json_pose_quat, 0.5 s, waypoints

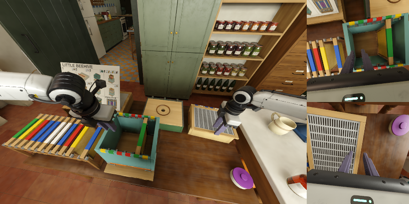R 463 -360 133, 1 0 -100, -97 26 -1, 38. L 400 191 253, 20 -4 -98, -15 -99 1, 25. Base. Camera 152 0 652, 72 0 -69, 0 -100 0
{"right": {"position": [0.463, -0.360, 0.133], "rotation": [0.002, -0.609, 0.794, -0.003], "gripper": 0.038}, "left": {"position": [0.400, 0.191, 0.253], "rotation": [0.011, 0.992, -0.072, 0.101], "gripper": 0.025}, "base": [0.000, 0.000, 0.000]}

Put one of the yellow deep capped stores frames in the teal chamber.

{"right": {"rotation": [0.001, -0.608, 0.794, -0.003]}, "left": {"position": [0.405, 0.340, 0.234], "rotation": [0.007, 0.992, -0.073, 0.105]}}
